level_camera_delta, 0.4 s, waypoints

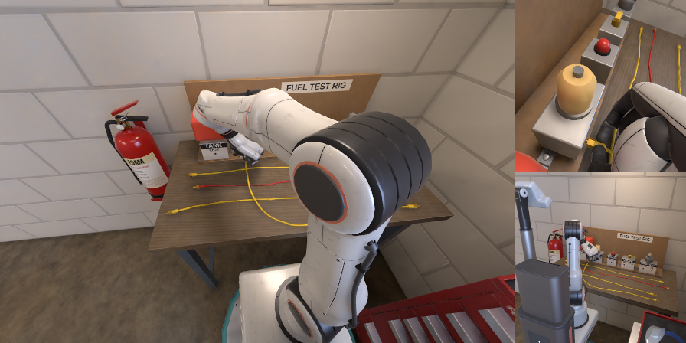R -49 501 557, -22 94 28, 98 21 6, 0, tips 24 52 155, 26 78 158, 9 64 89, -14 62 79, -31 60 72. Base. Camera 1408, 0 73 68, 100 0 0

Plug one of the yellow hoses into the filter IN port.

R496498514500504500500t505530482i507472480m500500500r500500500l501500500 B500500500
